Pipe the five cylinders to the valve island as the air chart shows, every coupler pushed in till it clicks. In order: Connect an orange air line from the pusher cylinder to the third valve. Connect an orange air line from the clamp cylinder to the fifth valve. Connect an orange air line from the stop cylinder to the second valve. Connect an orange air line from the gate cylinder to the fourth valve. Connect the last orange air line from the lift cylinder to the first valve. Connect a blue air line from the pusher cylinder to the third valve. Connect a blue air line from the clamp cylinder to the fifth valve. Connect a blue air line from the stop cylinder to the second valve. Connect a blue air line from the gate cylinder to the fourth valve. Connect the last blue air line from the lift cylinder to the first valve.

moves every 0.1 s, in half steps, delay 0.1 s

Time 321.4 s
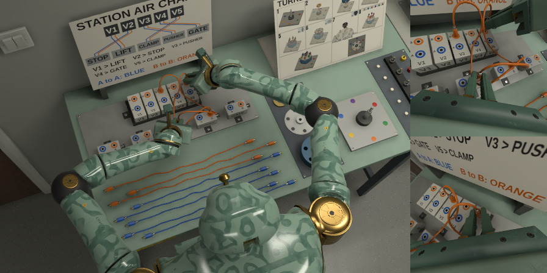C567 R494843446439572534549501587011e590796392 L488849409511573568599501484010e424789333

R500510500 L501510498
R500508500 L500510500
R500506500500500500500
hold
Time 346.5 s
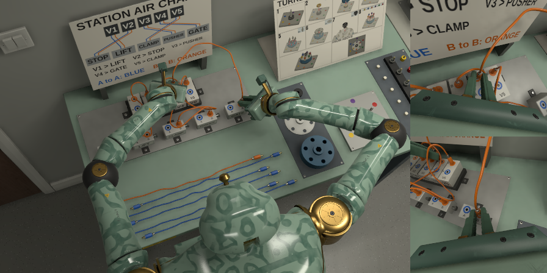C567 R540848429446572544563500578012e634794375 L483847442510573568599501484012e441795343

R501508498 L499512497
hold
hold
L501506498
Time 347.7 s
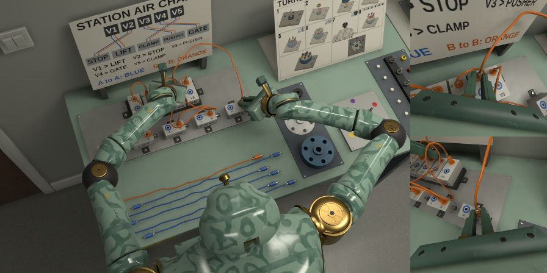C567 R540848429446571544563500578011e634794375 L483847442511572568599501484012e441795343

hold
L499506497
L500508500
L501508498
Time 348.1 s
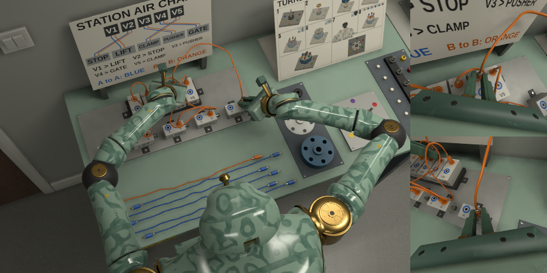C567 R540848429446571544563500578011e634794375 L483847442511572568599501484012e441795343

L499506497
hold
L498508499
hold
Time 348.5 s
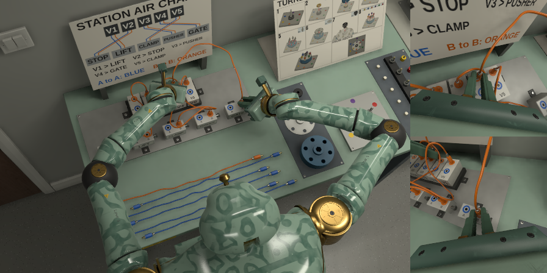C567 R540848429446571544563500578011e634794375 L483847442511572568599501484012e440795343

L497506501
hold
L499508502
hold
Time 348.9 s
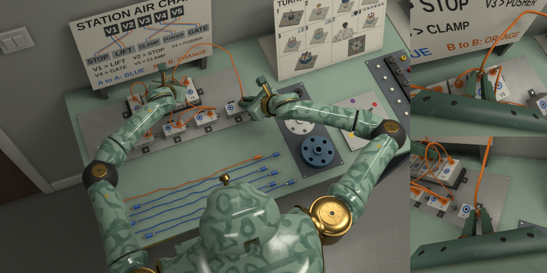C567 R540848429446571544563500578011e634794375 L483847442511573568599501484012e441795343

L501506503
hold
L502508501
L503508499
L503506497
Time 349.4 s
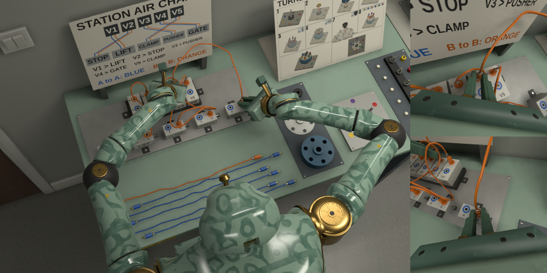C567 R540848429446571544563500578011e634794375 L483847442510573568599501484012e441795343

L501506496
L502508494
L500508494
L500506494
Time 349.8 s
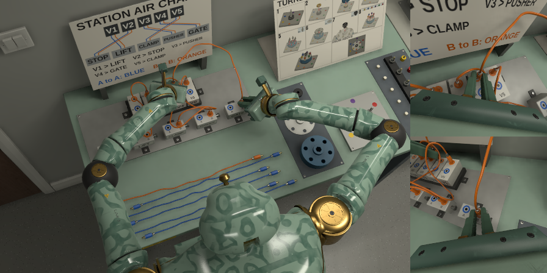C567 R540848429446571544563500578011e634794375 L483847442510572569599501484012e441795343

L498506495
L497508497
L494508500
L493508502
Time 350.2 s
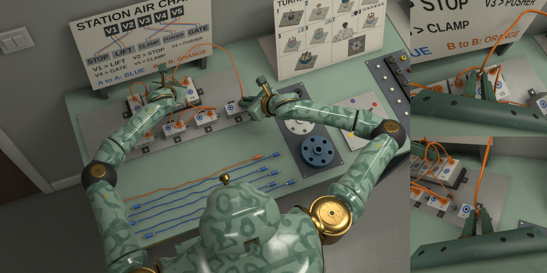C567 R540848429446571544563500578011e634794375 L483847441511572568599501484012e440795342

hold
L492506505
L491508507
hold
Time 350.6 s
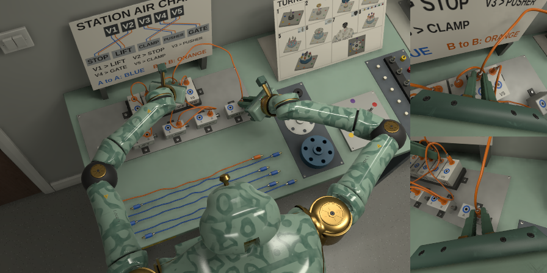C567 R540848429446571544563500578011e634794375 L482847442511573568599500483012e440795343

L498504499501500503500
L499506497
L498506499500502500500
L498506499
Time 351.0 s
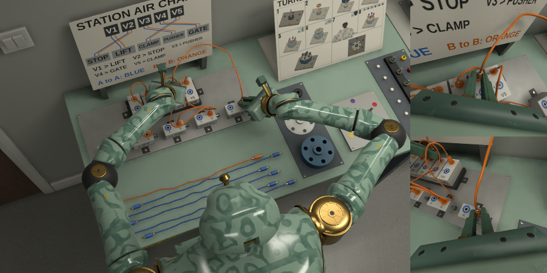C567 R540849429446571544563500578011e634794375 L482847442511572568599501483012e440796343

L498506499
L498508499
L498508499500500500500
L500506500
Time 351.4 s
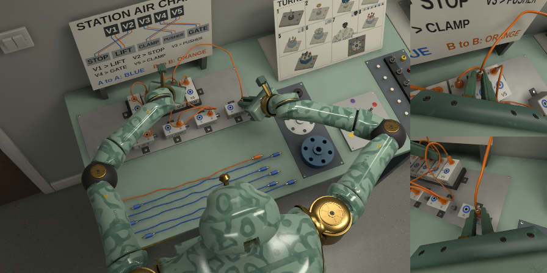C567 R540849429446571544563500578011e634794375 L482848442512572568598501482012e440796342

L500508500500500500500
hold
L500508500500500500500
hold
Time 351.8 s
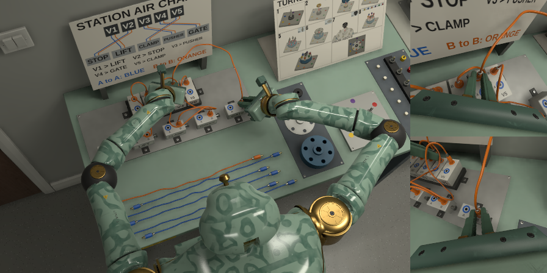C567 R540849429446571544563500578011e634794375 L482848442512571569598500482012e440796342

L500508500500500500500
R500500500500500500500 L500500500
hold
hold
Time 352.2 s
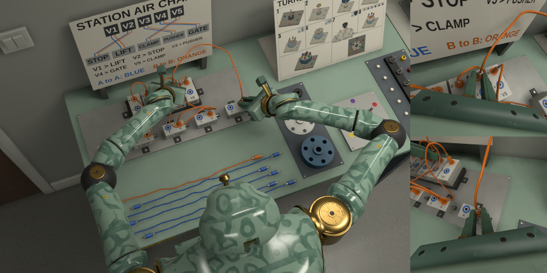C567 R540849429446571544563500578011e634794375 L482848442512571569598501482012e439797342

hold
hold
R500508500 L500508500
R500516500 L500516500
R500522500 L500524500
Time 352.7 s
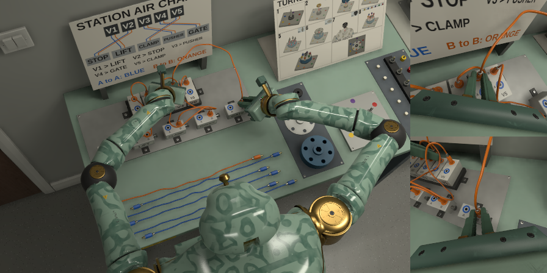C567 R540849429446571545563500578011e634794375 L482848442512571569598501482012e440797342

R500526500 L499530502
R500526500
R500516500 L500518500
R500504500 L500508500
